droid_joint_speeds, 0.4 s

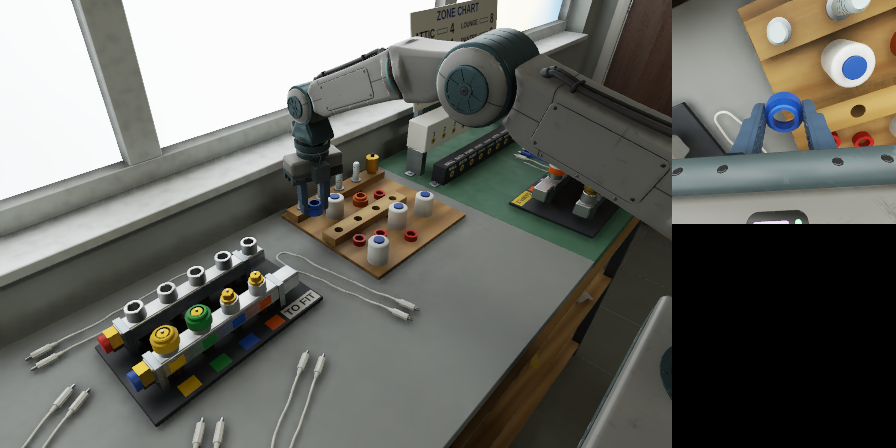R joints -1 68 -4 47 4 64 14, 761 -9 76, 1 0 -100, -29 -96 0, 36. Torso joints 556. Base. Camera 189 502 571, 58 -58 -58, -71 -70 0

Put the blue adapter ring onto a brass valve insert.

[-0.02, -0.31, 0.33, 0.31, -0.31, -0.01, -1.42, 0.73, 0.000, 0.000, 0.000, 0.000]
